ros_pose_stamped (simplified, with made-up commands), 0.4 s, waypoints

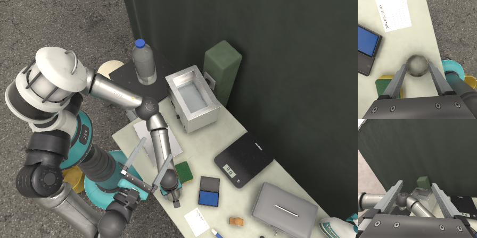R 353 -77 1250, 38 92 -7, 83 -38 -40, 80. L 392 -128 781, 6 -9 -99, -87 -49 -1, 58. Camera 445 -304 1988, -4 41 -91, 100 8 -1
right_pose: {position: {x: 0.3528, y: -0.0769, z: 1.2502}, orientation: {x: -0.679, y: -0.271, z: -0.476, w: 0.488}}
right_gripper: {position: 0.0800}
left_pose: {position: {x: 0.3918, y: -0.1278, z: 0.7808}, orientation: {x: 0.861, y: -0.506, z: 0.047, w: 0.023}}
left_gripper: {position: 0.0584}

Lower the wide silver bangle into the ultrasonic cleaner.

right_pose: {position: {x: 0.3529, y: -0.0769, z: 1.2503}, orientation: {x: -0.679, y: -0.271, z: -0.476, w: 0.488}}
left_pose: {position: {x: 0.4059, y: -0.0389, z: 0.9110}, orientation: {x: 0.955, y: -0.292, z: 0.051, w: 0.012}}
left_gripper: {position: 0.0560}
